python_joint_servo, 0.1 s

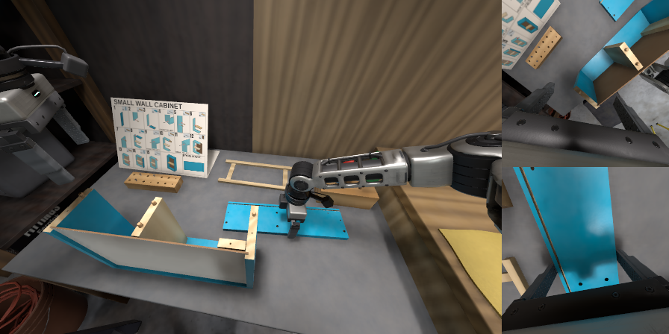R joints 81 32 -114 97 77 -62 -16, 409 -131 19, 0 0 -100, -100 7 0, 109. L joints 127 73 -106 114 -72 103 -23, 358 330 342, 1 0 -100, -91 -42 -1, 110. Torso joints 463. Base. Head 0 44. Camera 122 0 540, 72 0 -70, 0 -100 0
right.servo_j([1.406, 0.555, -1.996, 1.698, 1.349, -1.087, -0.271])
right.gripper.move(0.109)
left.servo_j([2.222, 1.277, -1.847, 1.995, -1.261, 1.803, -0.409])
left.gripper.move(0.110)
torso.move(0.463)
base.move(0.000, 0.000, 0.000)
head.move(0.000, 0.770)

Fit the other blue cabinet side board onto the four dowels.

right.servo_j([1.397, 0.551, -1.998, 1.690, 1.343, -1.080, -0.272])
